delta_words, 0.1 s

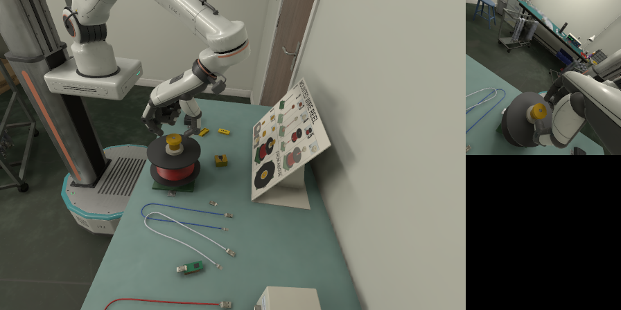R -126 400 515, 0 100 0, -100 0 -1, 34, tips 22 28 162, 22 105 163, 9 62 105, -14 57 92, -31 56 84. Base. Camera 574, 8 66 75, 99 -11 0

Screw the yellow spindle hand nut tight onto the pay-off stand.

R left 17 up 34 away 2 tipaway 0 open 1t500500500i500500500m500500500r500500501l501500500 B500500500
